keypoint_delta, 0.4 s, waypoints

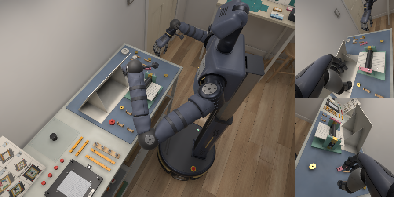R 137 1036 1130, 0 100 -1, -83 0 -56, 35, tips 15 22 125, 21 72 126, 4 72 125, -13 72 122, -27 74 110. L -47 852 727, 0 100 0, 27 0 -96, 34, tips 15 -23 125, 21 -72 125, 4 -71 126, -12 -72 122, -27 -74 109. Base. Camera 1194, 3 82 57, 100 -4 0

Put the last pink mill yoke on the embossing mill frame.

R459545490480499515520499489t500500500i500500499m500500500r500500500l500499500 L500500500501500495499500504t500500500m500499500r500500500l500500500
